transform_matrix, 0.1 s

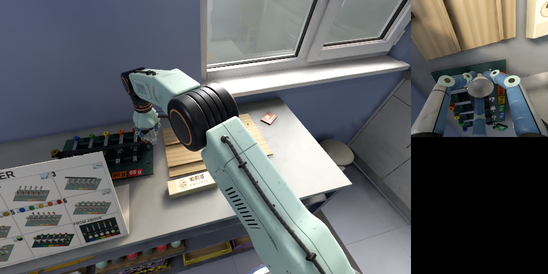R 602 263 116, -5 3 -100, -72 70 6, 13, tips 0 -14 146, 13 8 146, -13 7 146. Base. Head -15 48. Camera 45 189 704, 65 -17 -74, -26 -97 0
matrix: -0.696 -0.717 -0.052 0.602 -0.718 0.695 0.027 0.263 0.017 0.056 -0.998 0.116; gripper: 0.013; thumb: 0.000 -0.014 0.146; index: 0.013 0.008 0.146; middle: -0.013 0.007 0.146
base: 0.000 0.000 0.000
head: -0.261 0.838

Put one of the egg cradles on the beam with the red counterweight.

matrix: -0.582 -0.811 -0.061 0.592 -0.813 0.581 0.037 0.322 0.005 0.071 -0.997 0.114; gripper: 0.000; thumb: 0.000 -0.008 0.143; index: 0.009 0.005 0.144; middle: -0.007 0.002 0.143
